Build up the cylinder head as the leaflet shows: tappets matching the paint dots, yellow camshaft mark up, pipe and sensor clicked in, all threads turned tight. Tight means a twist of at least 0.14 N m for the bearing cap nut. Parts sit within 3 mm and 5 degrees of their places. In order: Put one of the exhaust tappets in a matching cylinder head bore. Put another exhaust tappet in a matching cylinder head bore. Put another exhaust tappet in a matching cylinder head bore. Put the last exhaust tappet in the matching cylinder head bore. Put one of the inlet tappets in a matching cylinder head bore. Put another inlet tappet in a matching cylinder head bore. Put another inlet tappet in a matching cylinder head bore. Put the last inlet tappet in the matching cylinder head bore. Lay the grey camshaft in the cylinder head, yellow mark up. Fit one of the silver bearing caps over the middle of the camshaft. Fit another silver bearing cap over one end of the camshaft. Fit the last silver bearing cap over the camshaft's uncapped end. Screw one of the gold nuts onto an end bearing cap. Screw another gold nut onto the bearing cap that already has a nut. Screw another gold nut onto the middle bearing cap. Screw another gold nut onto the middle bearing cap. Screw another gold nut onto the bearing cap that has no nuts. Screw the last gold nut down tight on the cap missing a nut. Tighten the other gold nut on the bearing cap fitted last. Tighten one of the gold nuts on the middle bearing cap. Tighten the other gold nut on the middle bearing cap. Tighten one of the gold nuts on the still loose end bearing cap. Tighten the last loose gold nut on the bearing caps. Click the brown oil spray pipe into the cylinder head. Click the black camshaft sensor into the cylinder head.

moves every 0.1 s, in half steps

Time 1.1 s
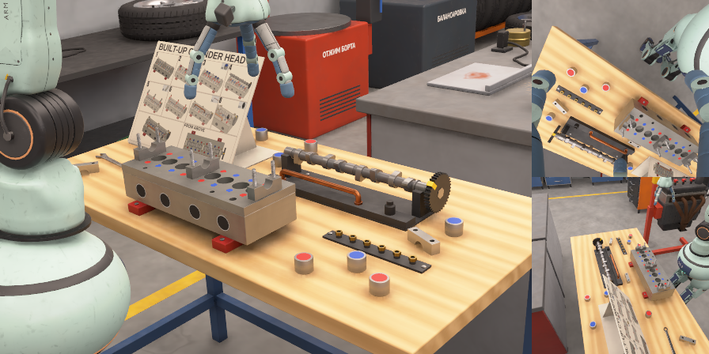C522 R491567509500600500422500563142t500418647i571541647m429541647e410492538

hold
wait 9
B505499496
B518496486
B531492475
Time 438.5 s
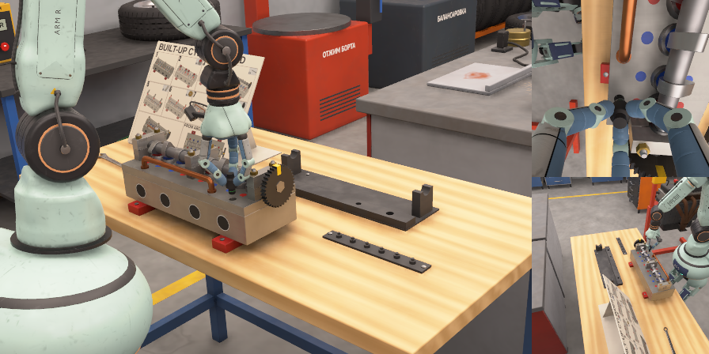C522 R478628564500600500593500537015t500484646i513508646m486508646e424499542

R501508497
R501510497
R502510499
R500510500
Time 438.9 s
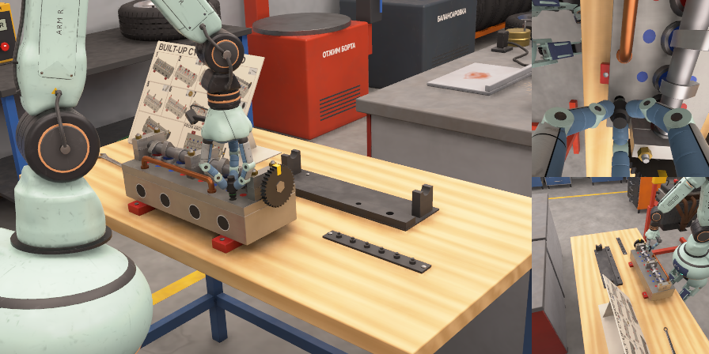C522 R478629564500600500593500537015t500484646i513508646m486508646e425500543

R499510498
R500510500
R502510499
R502510499
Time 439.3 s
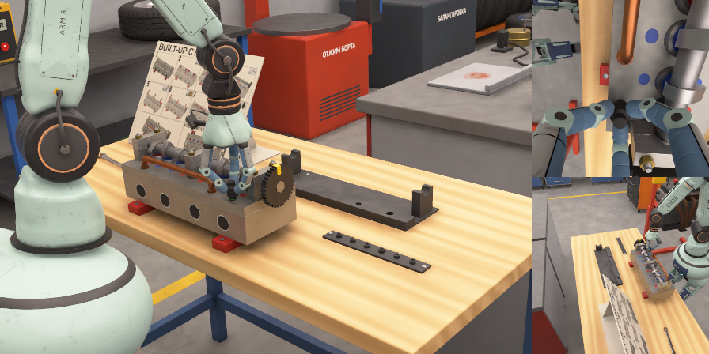C522 R478632563500600499593500537015t500484646i513508646m486508646e427500544

R500510500
R500510500
R500510500
R500510500
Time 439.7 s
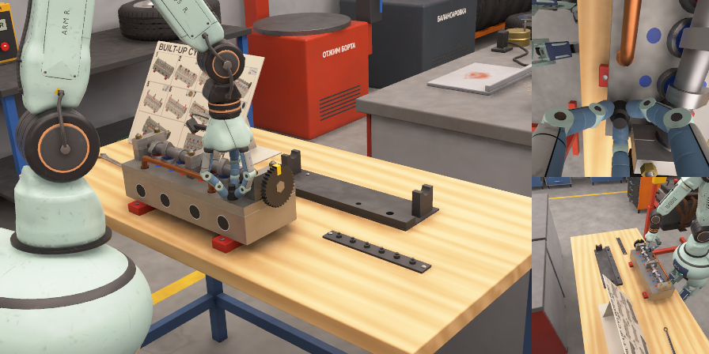C522 R478634563500600500593500537015t500484646i513508646m486508645e429501545

R500512500t500520489i477484484m522485484
R500516500t500523487i474483481m525484481
R500518500500502500500t500525485i471482478m527482479
Ri470483477m528484479
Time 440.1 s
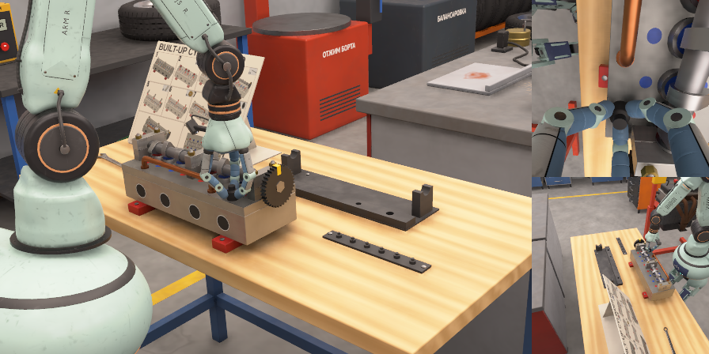C522 R478634563500600500593500537015t500484646i513507645m487508645e429501545

R502514499500500500500
Rt500524486
hold
R502510499
R502500499
R502496499
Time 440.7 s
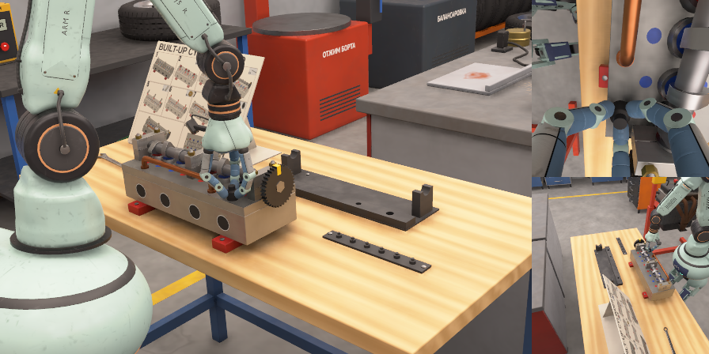C522 R478634563500600500593500537015t500484646i513508646m487508645e429501545

R502496499
hold
hold
R500500500
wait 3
Rt500515492i481489487m518489488
Rt500503499i496498499m503498499
Rt500498500i501501500m499501500
Rt500496500i503502500m497502500
Ri503502499
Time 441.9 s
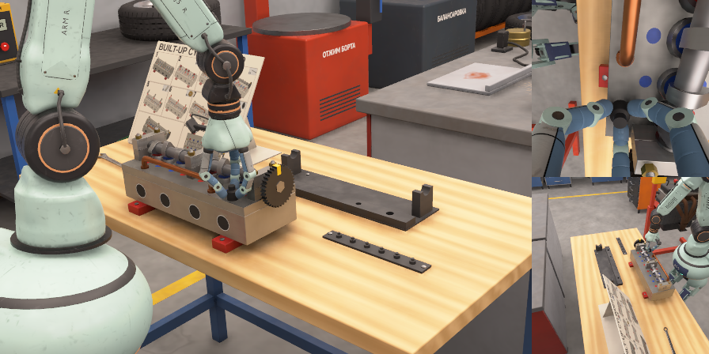C522 R478634563500600500593500537020t500481646i515509646m485510646e429501545

Rm498501500
Rt500499500i503501500m498501500
Rt500498501i502501501m498501501
R500492500i502501501m498501501
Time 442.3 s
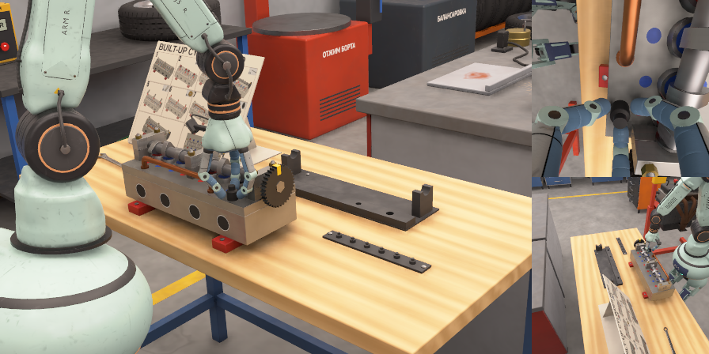C522 R478634563500600500593500537026t500479646i519511646m482511646e429501545

R500470500
R500444500t500499500
R501422502t500499500m499500500
R504408505
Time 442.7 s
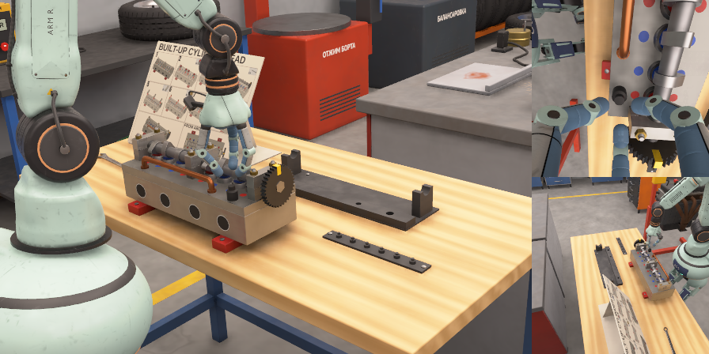C522 R478620564501600500593499537029t500477647i519511646m481511646e419499540

R506406506m499500500
R506414506
R506438506
R504460505
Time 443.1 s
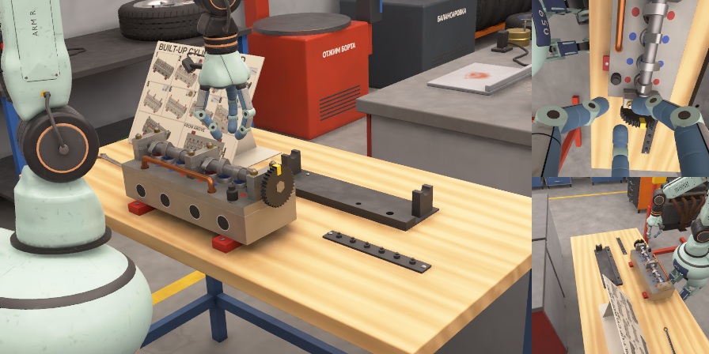C522 R479603565501600500593499537029t500477647i519511646m480512647e409498535

hold
R500496500
hold
hold
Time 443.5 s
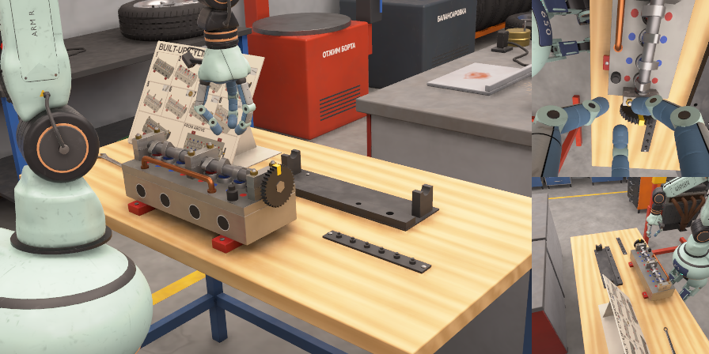C522 R479602565500600500593500537029t500477647i519511646m480512647e408498535

hold
hold
hold
hold
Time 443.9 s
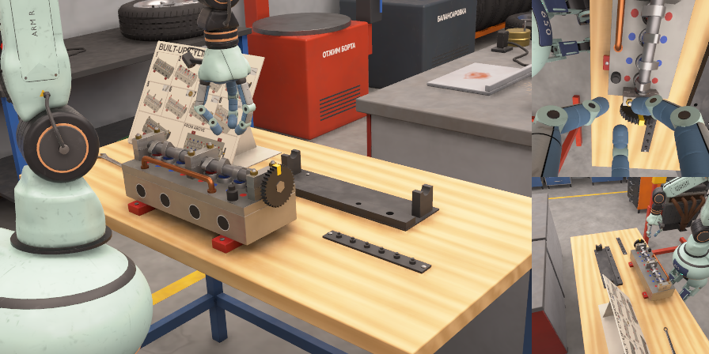C522 R479602565500600500593500537029t500477647i519511646m480512647e408498535

done
